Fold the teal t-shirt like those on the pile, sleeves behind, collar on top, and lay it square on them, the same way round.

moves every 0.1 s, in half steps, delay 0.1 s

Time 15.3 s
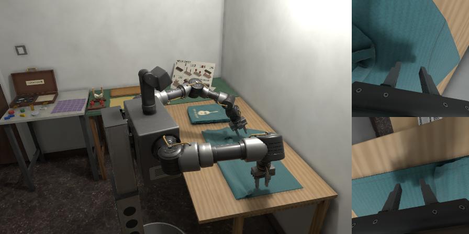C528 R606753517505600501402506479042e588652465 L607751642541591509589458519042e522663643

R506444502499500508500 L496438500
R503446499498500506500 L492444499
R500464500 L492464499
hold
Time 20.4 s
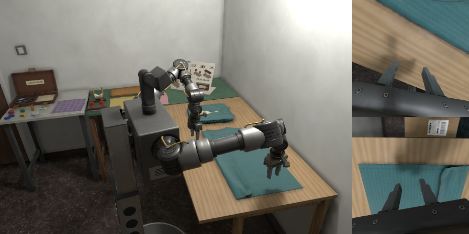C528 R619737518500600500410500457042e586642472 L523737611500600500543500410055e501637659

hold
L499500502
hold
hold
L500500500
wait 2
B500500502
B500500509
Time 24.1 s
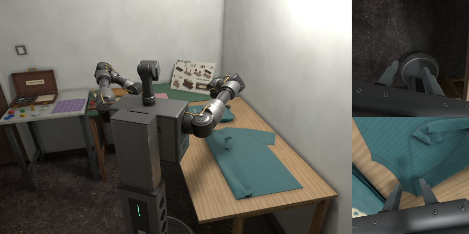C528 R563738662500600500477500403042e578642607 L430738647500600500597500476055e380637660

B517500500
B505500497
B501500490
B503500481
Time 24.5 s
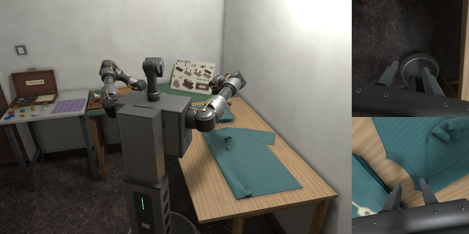C528 R567738670500600500476500403042e582642615 L434738656500600500597500476055e384637670

B505500473
B507500465
R504502500 L504500502 B509500456
B511500449
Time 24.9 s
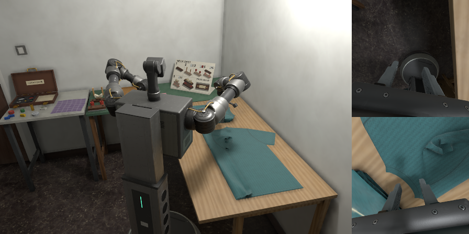C528 R579738663500600500467500406042e590642605 L445738661500600500594500467055e399637680

B512499443
R501500498 L502500501 B513499436
R503502499500502500500 B514499432
B516499427
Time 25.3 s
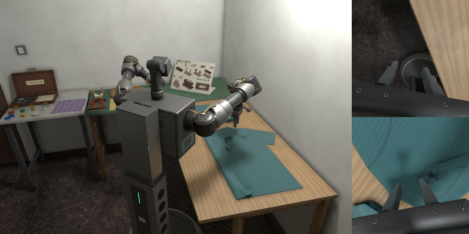C528 R601738644500600500450500413042e602642584 L469738667500600500587500450055e429637695

L501500498 B517499423
B517499421
R501500498 B517499420
L501498498 B517499420
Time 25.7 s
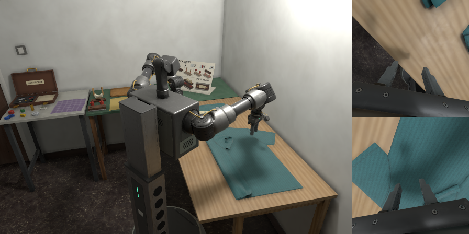C528 R625738615500600500431500428042e612642557 L502738668500600500573500431055e470637705

B517499418
B516498420
B516498422
B516499426
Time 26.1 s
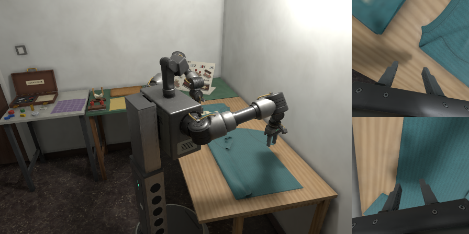C528 R639738585500600500417500444042e614642534 L531738663500600500556500417055e502637706

B515499434
B513499436
L497500501 B512499440
R500500500 B511499449
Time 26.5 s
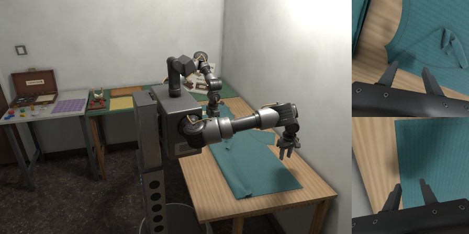C528 R647738548500600500406500466042e610642503 L560738650500600500535500406055e546637698

B510499455
B508499463
R498498504 L497500503 B506499471
B504499480
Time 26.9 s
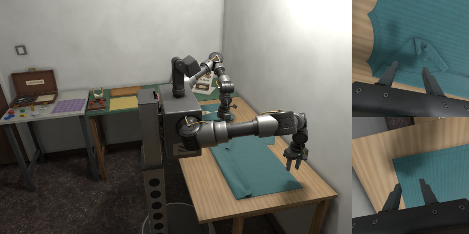C528 R648738530500600500403500477042e607642491 L574738641500600500524500403055e562637692

B502499488
R498498504500498500500
L499500502
hold
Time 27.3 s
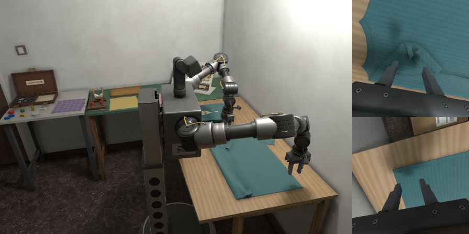C528 R648738524500600500402500480042e605642487 L578737638500600500520500402055e568637689

hold
R501500498
hold
hold
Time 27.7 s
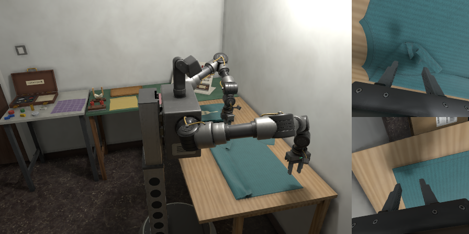C528 R648737524500600500402500480042e605642487 L578738638500600500520500402055e568637689

hold
L500508500500500500496 B500500500
L500516500500500500493
L498524499
L498528499500500500496
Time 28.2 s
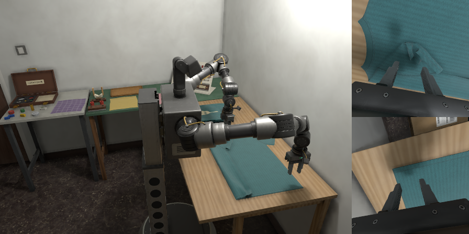C528 R648737524500600500402500480042e605642487 L578740638500600500520500402048e569639689

L498532499
L500532500500498500496
L500534500
L500536500
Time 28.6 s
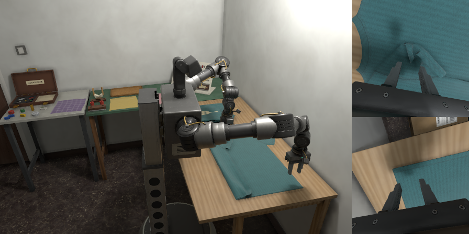C528 R648737524500600500402500480042e605642487 L578746638499600500520500402040e571645689

L498536499
L498536499e503546508
L498534499e501546509
L500530500
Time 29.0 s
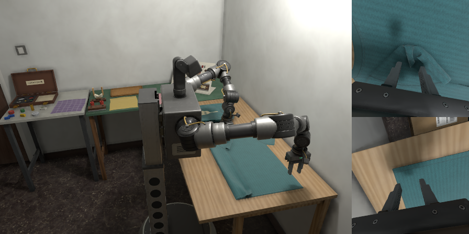C528 R648737524500600500402500480042e605642487 L577754638499600500520500402040e572653689

L498526499499498497500
L500520500
hold
L500504500500500500500
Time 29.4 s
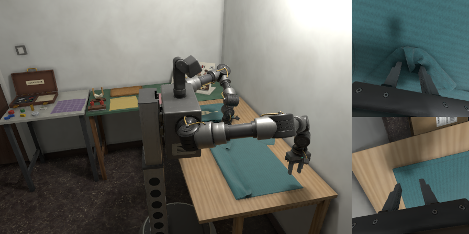C528 R648737524500600500402500480042e605642487 L577758638500600500521500402040e572657690

hold
hold
hold
L500498500500500500490
hold
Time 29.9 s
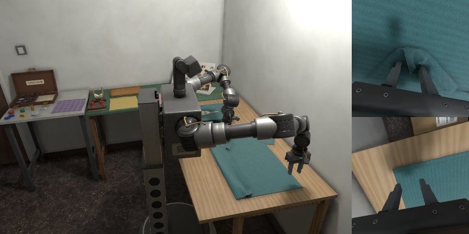C528 R648737524500600500402500480042e605642487 L577759638500600500521500402040e572657690

hold
L500500500500500500497
hold
hold
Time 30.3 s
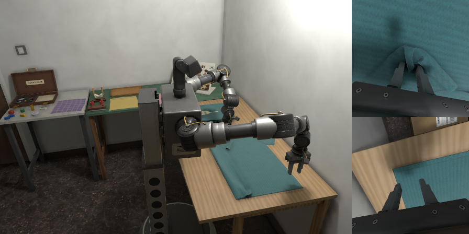C528 R648738524500600500402500480042e605642487 L577759638500600500521500402027e572657690

L498500499500500500490
hold
L500500500
hold
L500500500500500500491
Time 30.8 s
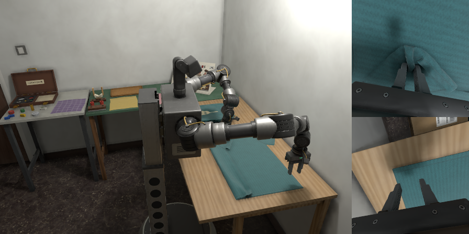C528 R648737524500600500402500480042e605642487 L577759638500600500521500402017e572657690

L500500500500500500491
L500500500500500500495
hold
hold
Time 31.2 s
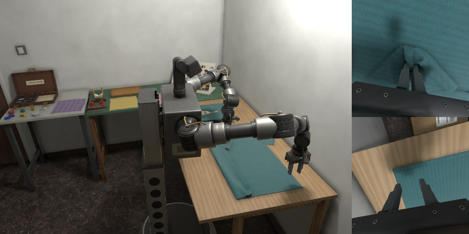C528 R648737524500600500402500480042e605642487 L577759638500600500521500402007e572657690

hold
hold
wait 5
L502492501500500506500
L506484502498500510500
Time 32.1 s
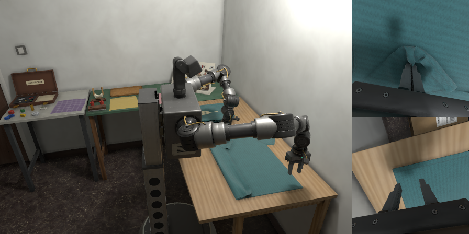C528 R648737524500600500402500480042e605642487 L577759638500600500521500402002e572657690

L512476503496500516500
L516474503497500518500
L518476503497500523500
L522476505497500523500
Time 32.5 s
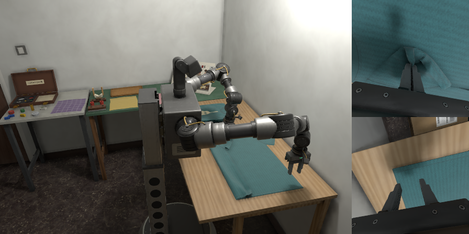C528 R648737524500600500402500480042e605642487 L580754639488599497521500402002e572653689

L527478507496500524500
L531480509494500526500
L534486508495500526500
L536494508495500526500
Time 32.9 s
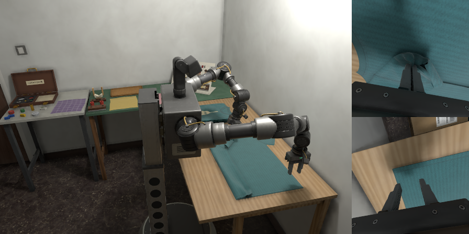C528 R648737524500600500402500480042e605642487 L586750640471596494521500402002e575651686

L534502508495500528500
L532508507495500526500
L529514508496500524500
L526518506496500524500
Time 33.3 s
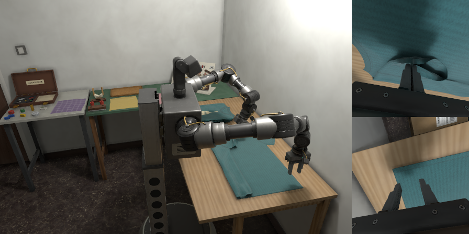C528 R648738524500600500402500480042e605642487 L591750642455589490521500402002e580654678

L519520506495500522500
L517518505497500518500
L513518505497500516500
L510514502499500513500
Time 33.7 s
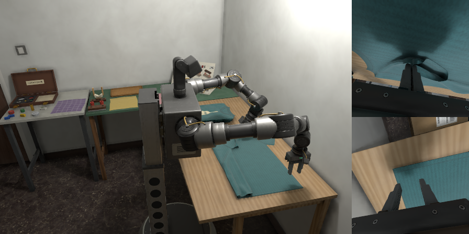C528 R648738524500600500402500480042e605642487 L596754643441580487521500402002e588661662

L504510500499500508500
hold
hold
hold
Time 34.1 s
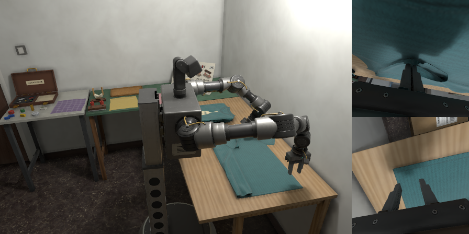C528 R648738524500600500402500480042e605642487 L597756643437576486521500402002e590664657

hold
L496490498501500498500
L490478498502500496500
L484468496500500494500
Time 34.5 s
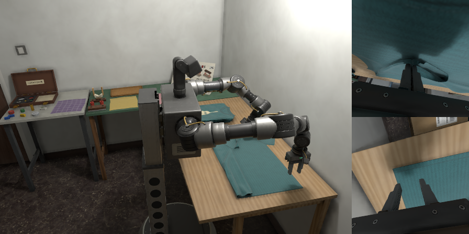C528 R648738524500600500402500480042e605642487 L597755643438577487521500402002e589662660

L480464496500500494500
L474460494500500494500
L470458494500500494500e476450546
L464458492500500494500e475444539
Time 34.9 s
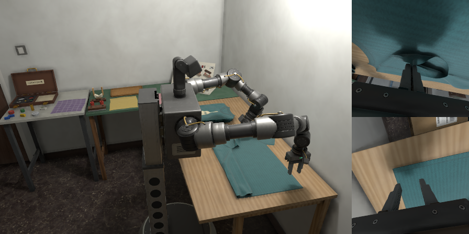C528 R648737524500600500402500480042e605642487 L592747642441580487521500402002e584653670

L459458489500500494500e472452540
L455458489500500494500e467470551
L452458491500500494500e466474549
L450464490500500494500e469478543
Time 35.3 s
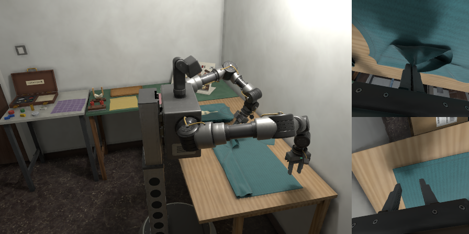C528 R648737524500600500402500480042e605642487 L584739640445583488521500402002e578645680

L449466487502500494500e471480538
L451468488502500494500e473482532
L453474489500500496500e473482528
L458478491500500496500e477486525
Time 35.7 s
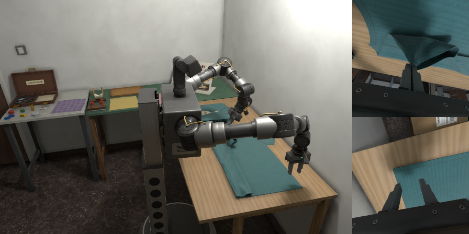C528 R648738524500600500402500480042e605642487 L574732637449586490521500402002e572641687

L464482493
L480488496
L493496497500500500500
hold
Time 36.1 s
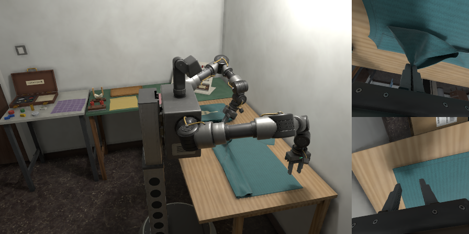C528 R648737524500600500402500480042e605642487 L568729636451587490521500402002e570640689

hold
hold
hold
hold
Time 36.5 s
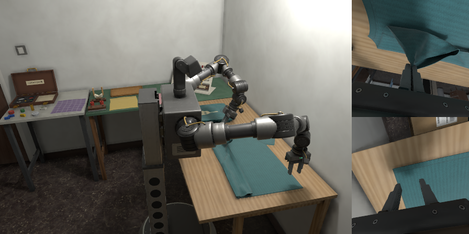C528 R648738524500600500402500480042e605642487 L568729636451587490521500402002e570640689

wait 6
L494492500499500502500
L488484497498500504500
L482476497500500506500
L478472495499500508500
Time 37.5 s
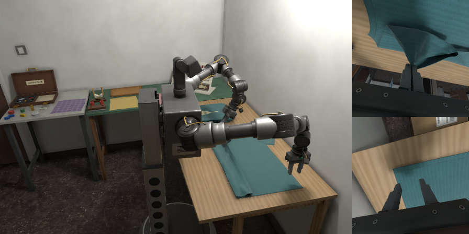C528 R648738524500600500402500480042e605642487 L567728636450586489521500402002e569640689

L474470494498500510500
L470470494498500510500
L466470492498500510500
L462470493497500512500
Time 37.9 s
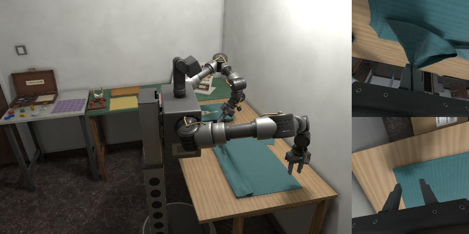C528 R648738524500600500402500480042e605642487 L562722635445583488521500402002e568638690

L461472490497500512500
L461476490498500510500
L461480490498500510500
L463484491498498510500e491494505
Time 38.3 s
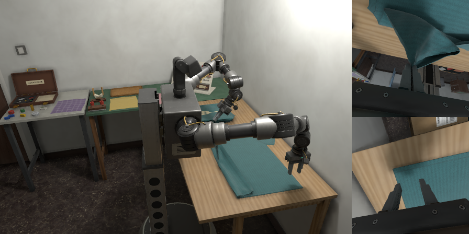C528 R648737524500600500402500480042e605642487 L554716633439578487521500402002e566637692

L467486490499500508500e495496507
L473488493500500506500e496500505
L484494496
L494498500
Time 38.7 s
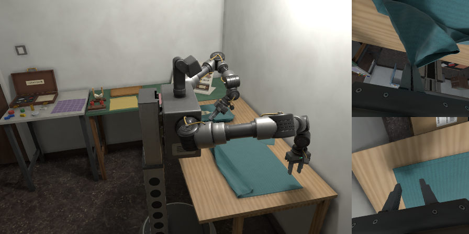C528 R648738524500600500402500480042e605642487 L547713631435575486521500402002e564636693

hold
hold
hold
hold
